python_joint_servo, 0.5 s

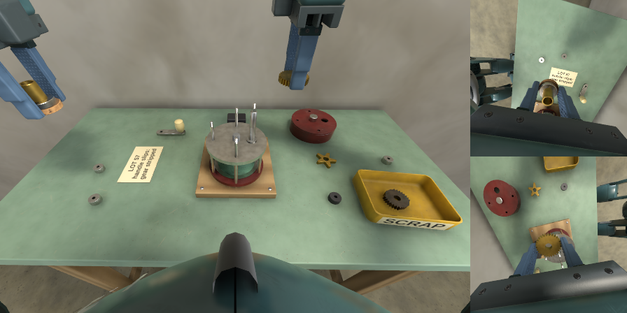R joints 129 26 -99 90 -56 100 -25, 419 -94 229, 0 -1 -100, -100 3 0, 46. L joints 132 61 -98 110 -60 110 -37, 358 276 215, 0 0 -100, 100 -1 0, 37. Torso joints 247. Base. Head 0 46. Camera 110 0 356, 70 0 -72, 0 -100 0
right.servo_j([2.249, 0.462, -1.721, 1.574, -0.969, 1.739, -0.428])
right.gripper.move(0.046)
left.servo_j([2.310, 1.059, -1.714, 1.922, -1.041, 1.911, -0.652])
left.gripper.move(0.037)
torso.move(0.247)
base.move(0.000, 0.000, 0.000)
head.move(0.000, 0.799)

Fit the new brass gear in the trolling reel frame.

right.servo_j([2.219, 0.325, -1.715, 1.583, -0.958, 1.643, -0.319])
right.gripper.move(0.037)
left.gripper.move(0.000)
head.move(0.000, 0.797)
